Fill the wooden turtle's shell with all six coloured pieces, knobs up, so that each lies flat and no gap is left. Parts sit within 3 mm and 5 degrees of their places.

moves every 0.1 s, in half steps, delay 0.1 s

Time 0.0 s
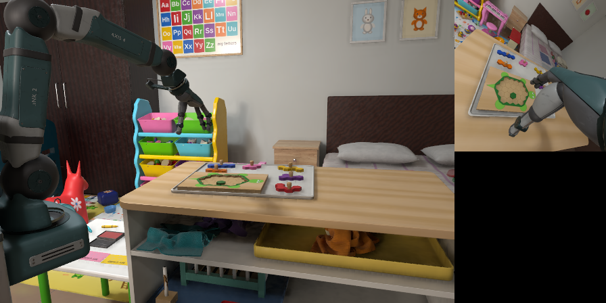C511 R471538537500600500567500574096t515488623i521606624m504606625e396465450

hold
B500500498
B500500493
B500500486
B500500478
B500500471
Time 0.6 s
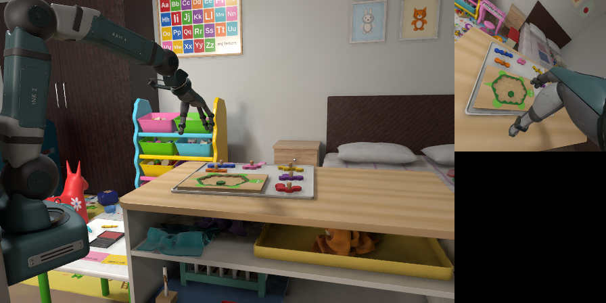C511 R474538534500600500569500572096t515488623i521606624m504606625e396465449

R502500499 B500500465
B500500459
B500500453
R499500498 B500500447
B500500441
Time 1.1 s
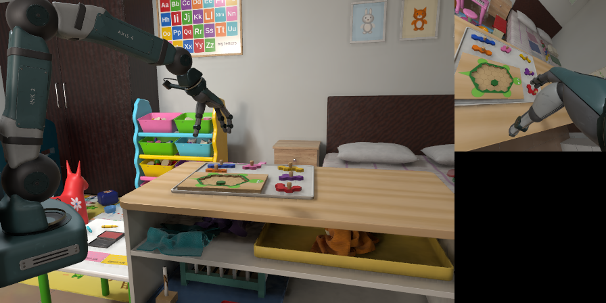C511 R489538518500600500579500561096t515488623i521606624m504606625e399466447

B500500436
R502500499 B500500432
B500500429
B500500425
B500500422
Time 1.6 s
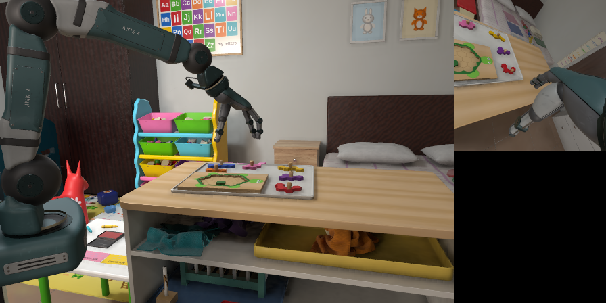C511 R508538487500600499592500539096t515488623i521606624m504606625e402466441

B500500419
B500500418
R499500498 B500500417
B500500416
B500500416
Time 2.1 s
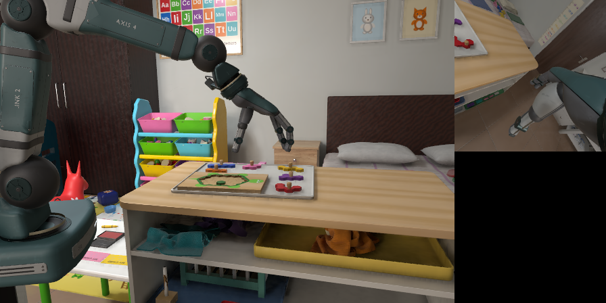C511 R519538445500600499600500509096t515488623i521606624m504606625e404465433

B500500416
B500500418
B500500420
B500500422
B500500425
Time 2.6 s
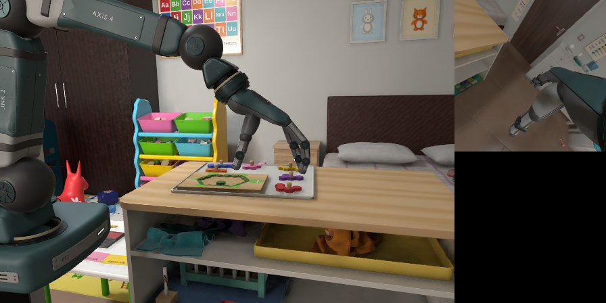C511 R517538405500600499598500480096t515488623i521606624m504606625e404465425

B500500429
B500500433
B500500437
R500500500 B500500442
B500500448
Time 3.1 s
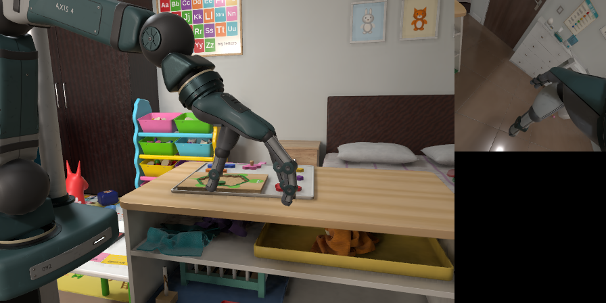C511 R504538367500600499588500453096t515488623i521606624m504606625e402465419

B500500453
B500500459
R500500500 B500500466
B500500473
B500500480
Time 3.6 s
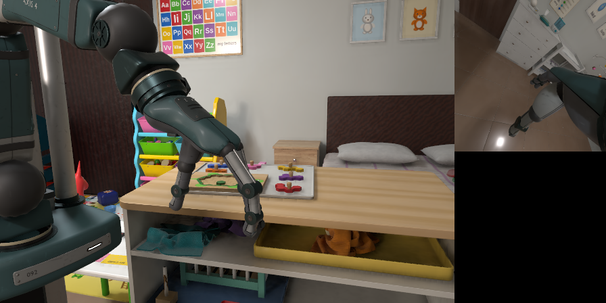C511 R493538348500600500580500440096t515488623i521606624m504606625e399465415

R500500500 B500500487
R501498502 B500500494
B502500501
R500500500 B506500510
B511500520
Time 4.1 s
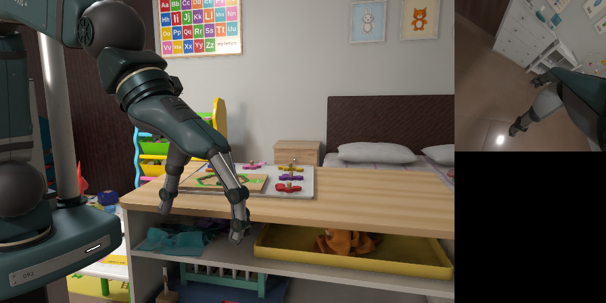C511 R491538345500600499578500438096t515488623i521606624m504606625e399465414

R502502499 B516500530
B522501539
B527501547
R503500501 B531501553
B534502560
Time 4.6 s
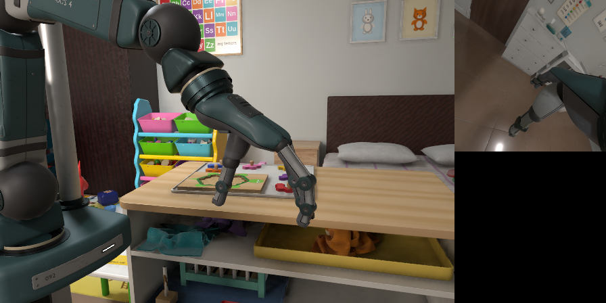C511 R511538354500600500586500449096t515488623i521606624m504606625e409465411

B537502567
B540503571
B543503575
B545503578
B546503579
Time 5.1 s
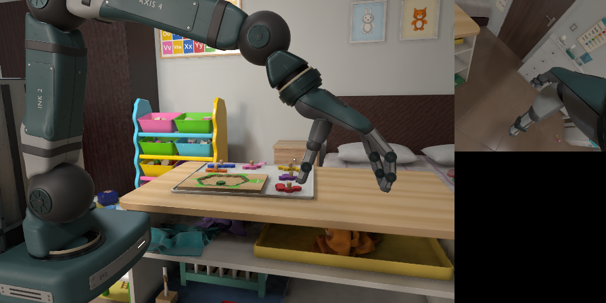C511 R545538381500600500596500474096t515488623i521606624m504606625e430465408

R501500502 B546504580
B546504580
B546504578
B544503575
B542503571
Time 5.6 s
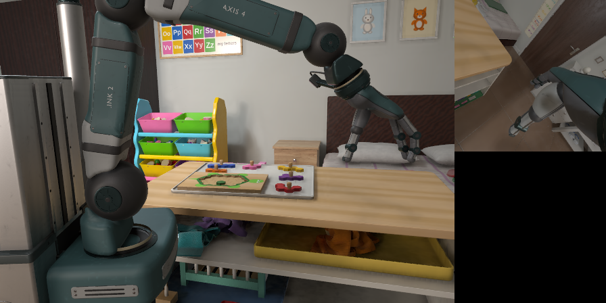C511 R574538421500600500600500504096t515488623i521606624m504606625e457465412

B539503568
B536503563
R500500500 B532502555
B528502547
B524502541
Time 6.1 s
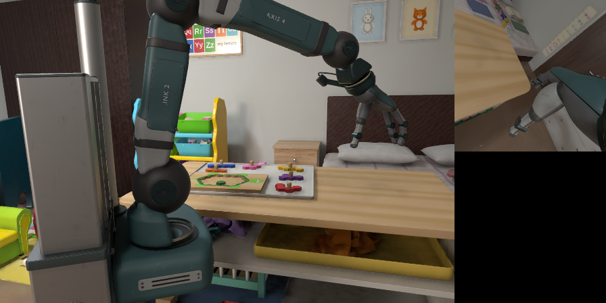C511 R587538458500600500596500528096t515488623i521606624m504606625e476465422

B519501532
R499500498 B514501522
B508501515
R499498498
hold
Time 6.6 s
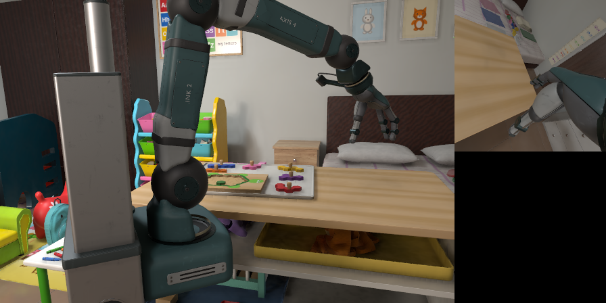C511 R591538472500600499593500537096t515488623i521606624m504606625e484465427

hold
hold
R500500500 B500500500
R500490500e500490500
R500474500e500474500
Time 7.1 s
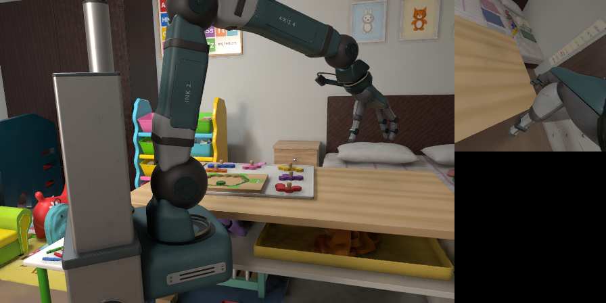C511 R590537472500600500593500537096t515488623i521606624m504606625e484465427

R500458500e500462500
R500450500e497458499
R500452500e498458501
R500456500e500458500
R500458500e500458500
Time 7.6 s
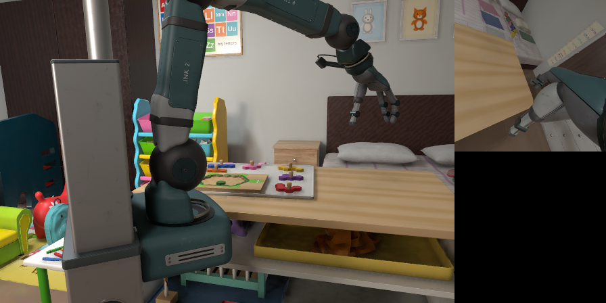C511 R590527472500600500593500537096t515488623i521606624m504606625e484456427

R500468500e503460501
R500484500e503472501
hold
hold
hold
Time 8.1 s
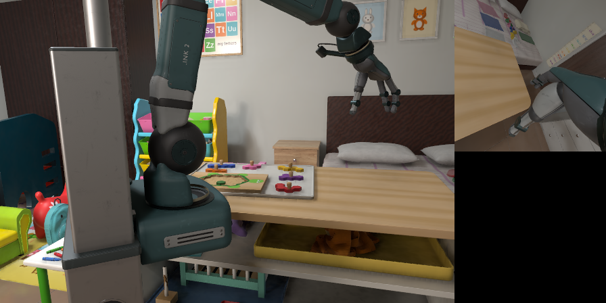C511 R590520472500600500593500537096t515488623i521606624m504606625e484448427

hold
hold
hold
Ri501500500m501500500
Ri502500500
Ri502500500m502500500
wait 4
R505510522500496500500t500503501i501496501m500496500
R511520549501490497500t500511501i500485501m500488500
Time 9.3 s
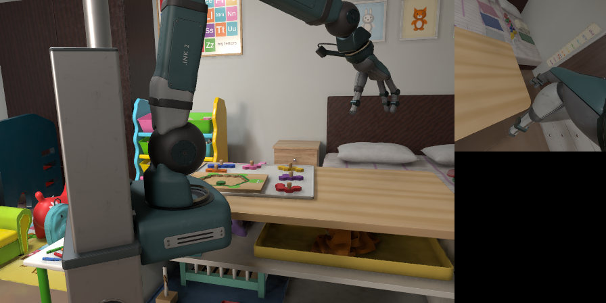C511 R590520472500600500593500537096t515488623i523606624m506606625e484448427

R515530573501486497500t500511501i500486501m500488500
R512536591501484497500t500512500i500489500m500488500
R508542598501482497500t500511500i500490500m500488500
R502544600501482497500t500512500i500496500m500489500
R496544600503484497500t500506500i500496500m500495500
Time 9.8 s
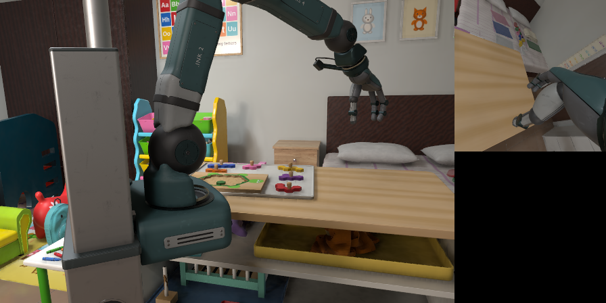C511 R593529492502600500587498548070t515504624i524587626m506589625e495451434

R492544601503484497500t500504500i500497500m500496500
R488546600503484497500t500502500i500498500m500498500
R481550598502484499500t500510499i500495499m500494499
R476550596502484499500t500503500i500499500m500498500
R473550594503484497500t500499500m500501500
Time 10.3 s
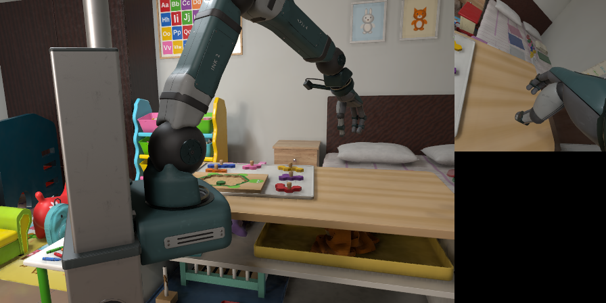C511 R591541518503600502579496561053t515513624i523582625m506581625e504456446

R466550592503484497500
R464550591503484497500
R459552589504484499500
R456554585504484499500
R452554582502484499500
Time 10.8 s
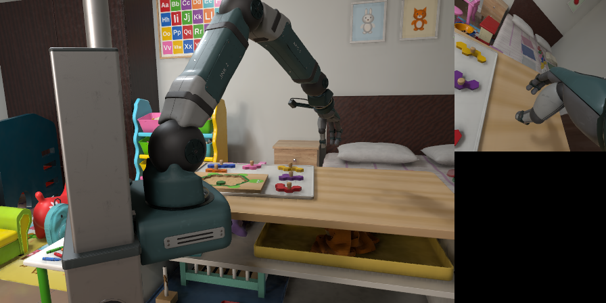C511 R583555542505600504569494573054t515512624i524582626m506582625e509464460

R449554579502486499500
R446554574504486499500
R448550567504486499500
R457540551502490499500
R469528535502492499500
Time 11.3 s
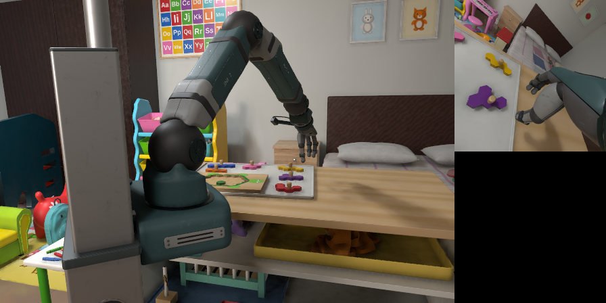C511 R569570563505600506558492581055t515512624i524582626m506582625e510473473

R483512518
R494502506
hold
hold
hold
R500494500
